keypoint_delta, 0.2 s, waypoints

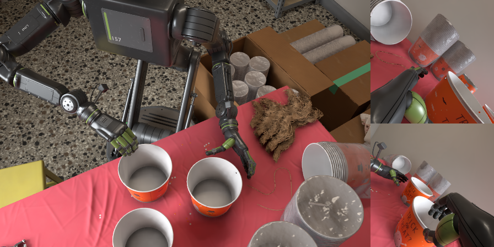R -171 1003 595, 42 86 -30, 74 -51 -44, 30, tips 15 24 124, 21 69 125, 4 69 125, -12 70 121, -28 71 110. L 152 1080 564, -51 11 -85, -86 -1 51, 96, tips 15 32 111, 21 -125 112, 4 -125 112, -13 -126 109, -29 -119 91. Camera 1154, 1 83 56, 100 -1 0

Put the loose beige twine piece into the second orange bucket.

R490481501502498495494502498t500500500i500500501m500500500r500500500l500500500 L508473512502519502502519502t500500499i500501500m500500500r500501500l499498497
